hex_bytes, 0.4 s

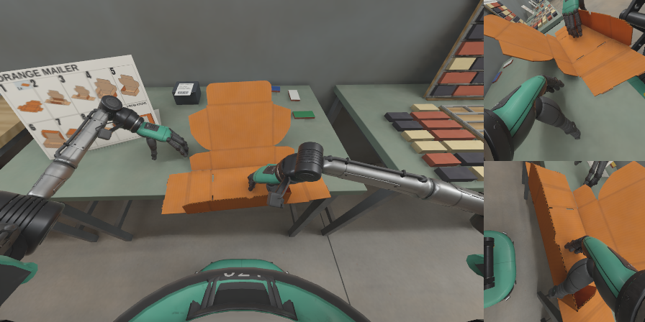R 75 470 226, 14 98 -13, -76 20 62, 96, tips 16 -9 123, 21 104 125, 4 105 126, -12 107 121, -29 104 102. L -272 466 387, 8 99 -13, -99 7 -11, 96, tips 15 12 123, 21 -106 124, 4 -107 126, -13 -107 122, -28 -104 102. Base. Head 0 48. Camera 1339, 0 79 61, 100 0 0

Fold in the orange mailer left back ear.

80080080080080080000780080080080080080080180C7FB8008008008008008009056A989D8089F8804000800800800800800800800800800800800800800800800800800800800800
